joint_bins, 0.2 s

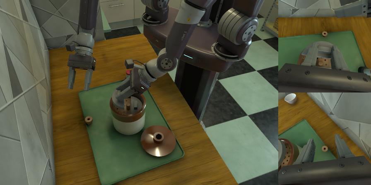R joints 13 29 30 105 121 42 17, 539 -168 202, 66 44 -62, 56 -83 1, 54. L joints -20 -3 70 90 -41 -28 -160, 450 -27 200, 52 -52 -68, -71 -71 -1, 36. Torso joints 774. Base. Camera 798 385 779, -50 -46 -73, -67 74 0

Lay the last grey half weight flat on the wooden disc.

128 128 128 128 128 128 128 145 128 131 133 124 132 125 123 60 128 128 128 128
